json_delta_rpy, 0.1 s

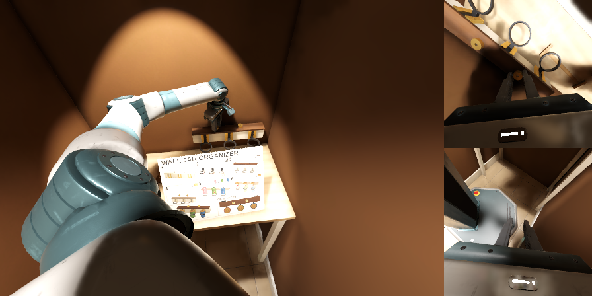R 188 -175 701, 18 56 -81, 98 -17 10, 30. L 595 655 1011, 16 23 -96, -96 -20 -21, 26. Base. Head 48 46. Camera 107 62 1650, 46 52 -72, 75 -66 0

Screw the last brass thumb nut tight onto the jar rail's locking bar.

{"left": {"rotation": {"roll": -0.1, "pitch": 0.2, "yaw": -0.2}, "grip": 0.28}}
